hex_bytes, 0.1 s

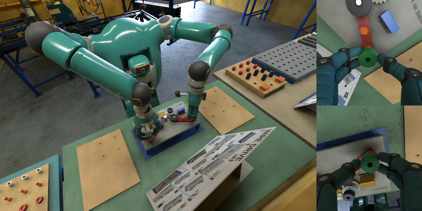R -79 537 324, -1 100 0, -96 -1 -28, 26, tips 0 -22 145, 12 22 147, -12 20 146. L 121 537 428, 0 100 0, 26 0 96, 26, tips 0 21 145, 12 -21 147, -12 -21 147. Base. Camera 650, -5 74 67, 100 7 0

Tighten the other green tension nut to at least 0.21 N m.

8017F18087FF7F9543BFB8007E680380081780180080E80280C7F580A7FD7FF543C0E80080C80D8007F480C8007F280D800800800
